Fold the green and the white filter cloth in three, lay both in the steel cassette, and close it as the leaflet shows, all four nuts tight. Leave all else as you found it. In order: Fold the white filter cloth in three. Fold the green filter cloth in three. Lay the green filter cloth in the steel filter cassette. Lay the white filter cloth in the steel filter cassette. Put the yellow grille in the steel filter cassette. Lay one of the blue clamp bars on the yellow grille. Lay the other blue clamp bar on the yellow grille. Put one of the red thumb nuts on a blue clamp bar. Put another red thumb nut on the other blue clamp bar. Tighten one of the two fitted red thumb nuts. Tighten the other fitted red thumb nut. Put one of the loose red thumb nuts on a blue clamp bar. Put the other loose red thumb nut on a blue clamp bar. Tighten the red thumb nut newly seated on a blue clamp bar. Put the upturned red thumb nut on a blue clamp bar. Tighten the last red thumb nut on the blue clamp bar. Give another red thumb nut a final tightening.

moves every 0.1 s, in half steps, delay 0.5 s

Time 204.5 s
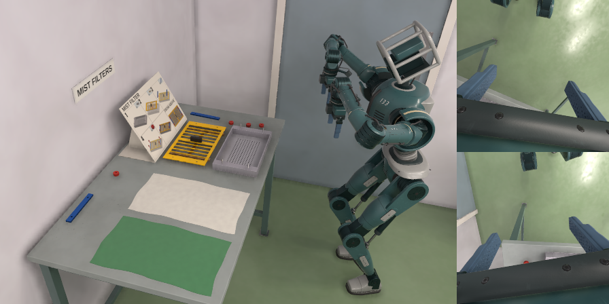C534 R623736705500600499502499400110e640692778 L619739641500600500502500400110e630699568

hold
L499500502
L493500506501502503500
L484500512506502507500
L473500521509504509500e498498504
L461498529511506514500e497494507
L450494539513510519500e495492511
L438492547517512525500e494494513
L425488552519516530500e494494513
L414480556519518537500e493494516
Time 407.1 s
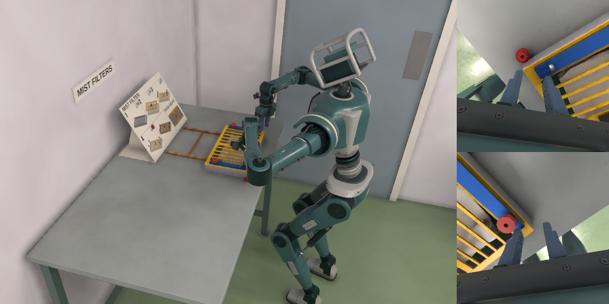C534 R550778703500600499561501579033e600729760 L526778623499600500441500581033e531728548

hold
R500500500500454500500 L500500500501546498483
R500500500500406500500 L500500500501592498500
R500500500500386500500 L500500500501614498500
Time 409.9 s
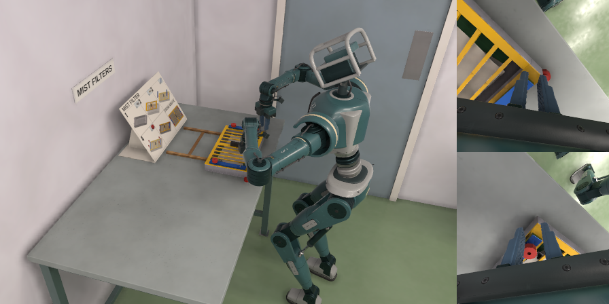C534 R550778703500600499552499415022e600725760 L526778623500600500520500402016e531727548

R500500500499616502500 L501500498500608500500
R500500500499616502500 L500500500500566500500
R500500500500616500500 L499500502500516500517
R500500500500614500500 L498500499500458500500
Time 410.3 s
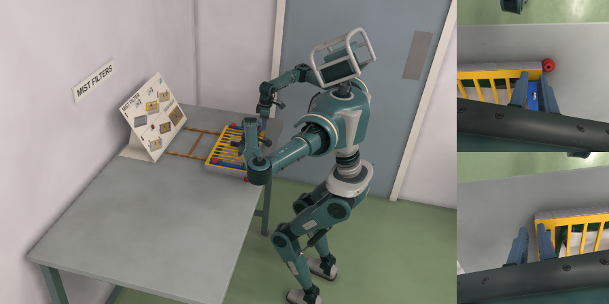C534 R550778703500600499475499403016e600726760 L526778623500600500441500419016e531727548

R500500500500614500500 L498500499499414502500
R500500500499616502500 L500500500499390502500
R500500500499616502500 L502500501499386502500
R500500500500616500500 L500500500500384500500e500496500
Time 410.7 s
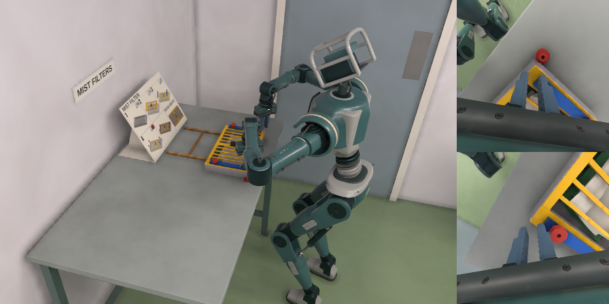C534 R550778703499600499411499454016e601726760 L526778623500600500403500477016e531727548

R500500500498616499500 L500500500502384501500
R500500500499614502500e500496500 L500500500499384502500
R500500500500614500500 L500500500499386502500
R500500500500616500500 L500500500499384502500
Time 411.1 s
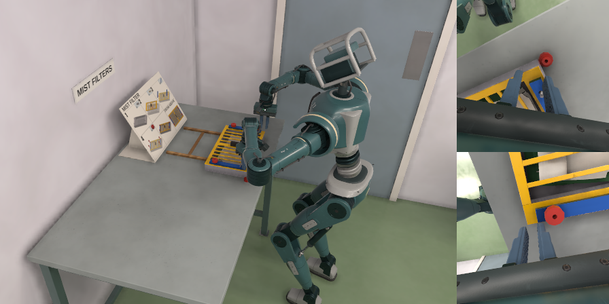C534 R550778703500600499406500534016e600727760 L526778623500600500426499433033e531727548

R500500500500616500500 L500500500499386502500
R500500500500616500500 L500500500500384500500
R500500500499614502500 L500500500502384501500e502494501
R500500500499614502500 L500500500501384503500
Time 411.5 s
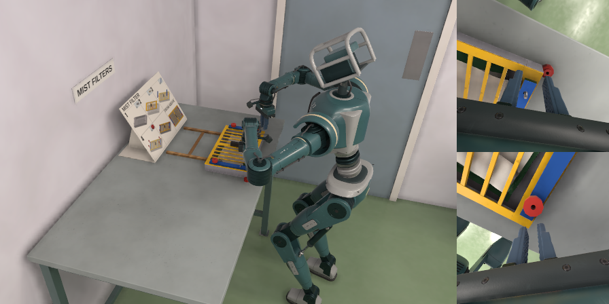C534 R550778703500600499462501593016e600728760 L526778623500600500500500400033e531727548

R502500501500616500500 L500500500499384502500
R500502500498616499500 L500500500499386502500
R500502500500616500500 L500500500499386502500
R500500500500616500500 L500500500499386502500
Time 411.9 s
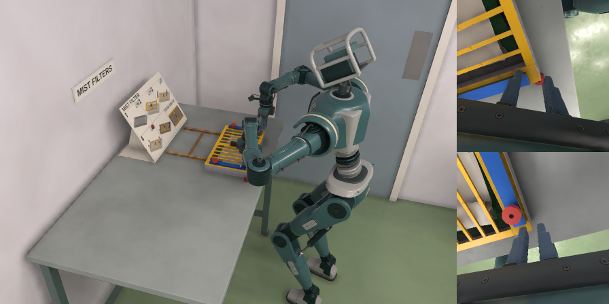C534 R550778703500600499544501590016e600728760 L526778623500600499574500433033e531728548

R500498500500606500500 L500500500500384500500
R500500500500566500500 L500500500500384500500
R500500500500516500517 L500500500499384502500e500494496
R500500500500460500500 L500500500499384502500
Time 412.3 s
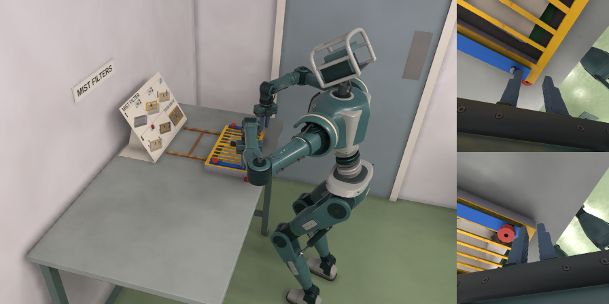C534 R550778703500600499596501528016e601730760 L526778623500600500599500511033e531727548

R500500500500420500500 L500500500499384502500
R500500500500400500500 L500500500499386502500
R499500497500394500500e498490499 L500500500499386502500
R499500497500392500500 L500500500499384502500
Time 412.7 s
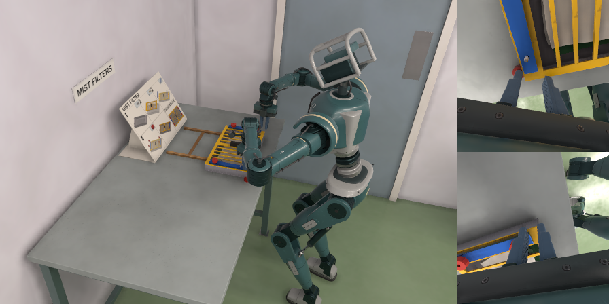C534 R550778703500600499591500459016e600731759 L526778623500600500559500581033e531728548

R500500500500392500500 L500500500499384502500
R499500497500392500500 L500500500500384500500
R498500495500398500500 L500500500502392501500
R499500497500434500500 L500500500500430500500
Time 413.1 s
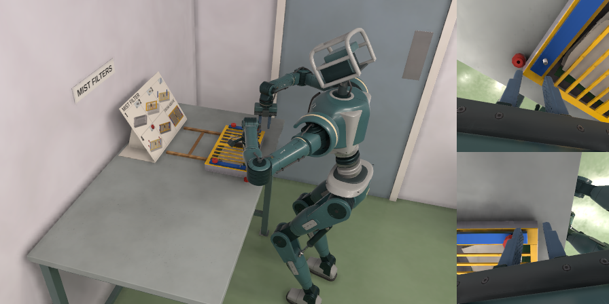C534 R550778704500600499600501504033e601730760 L526778623500600500480500598033e531727548

R502500501500474500500 L500500500500472500500
hold
hold
R500500500500458500500 L500500500500548500483
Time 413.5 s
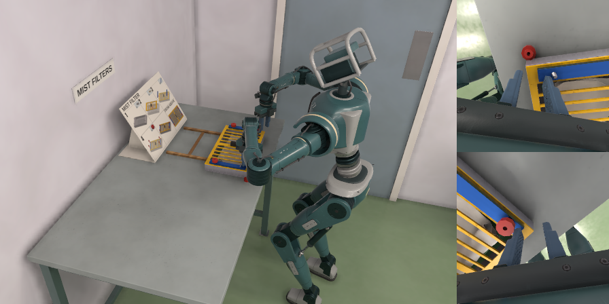C534 R550778704499600499568501573033e601729760 L526778623500600499414500551033e531727548

R500500500500414500500 L500500500500594500500e499496502
R500500500500394500500 L500500500500614500500
R500500500500394500500 L500500500500614500500
R500500500500394500500 L500500500501614498500
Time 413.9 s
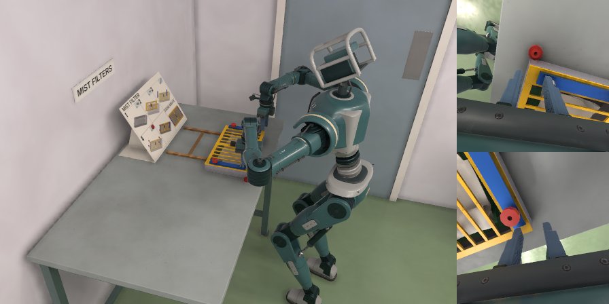C534 R550778703500600499544501590033e600729760 L526778623500600500402500521033e531728548

R500500500500392500500 L500500500501614498500
R500500500502392501500 L500500500501614498500
R500500500502394501500 L500500500500616500500e499494497
R500500500501392498500 L500500500500616500500
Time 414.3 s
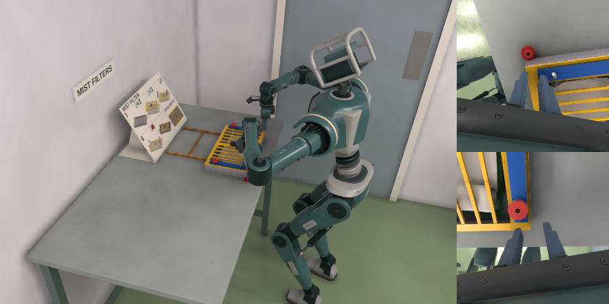C534 R550778703499600499496501600033e601728760 L526778623500600500427500568016e531727548

R500500500501392498500e498490499 L500500500500614500500
R497498501500392500500 L500500500501614498500
R498500499500400500500 L500500500501616498500
R499500497500438500500 L500500500501616498500
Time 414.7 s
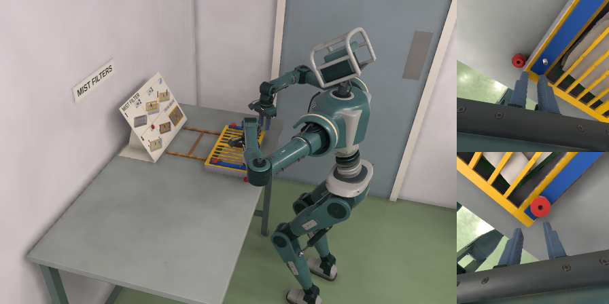C534 R550778703499600499428500569033e601728760 L526778623500600500500500600016e531728548

R501500498500486500483 L500500500500614500500
R500500500499540502500 L500500500500614500500
R500500500499580502500 L500500500501614498500
R500500500498600499500 L500500500499616497500
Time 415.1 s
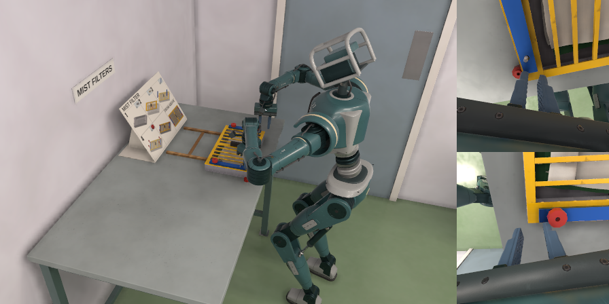C534 R550778704500600500400500498033e601726760 L526778623500600500574500567016e531727548

R500500500498604499500 L500500500500616500500
R500500500500606500500 L500500500500614500500
R500500500500606500500 L501500498501614498500e502492496
R500500500500606500500 L500500500499614497500
